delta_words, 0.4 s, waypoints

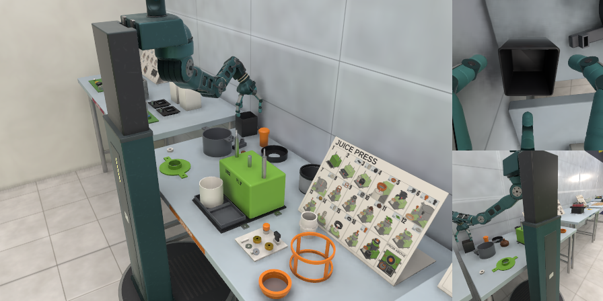R 86 731 1834, 0 100 0, -99 0 14, 120, tips 0 -68 153, 59 34 152, -59 34 153. Base. Camera 860, -1 46 89, 100 2 0

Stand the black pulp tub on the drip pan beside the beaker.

R left 1 down 33 near 4 tipaway 1 ccw 1 open 1t500500500i500500500m500500500 B500500500
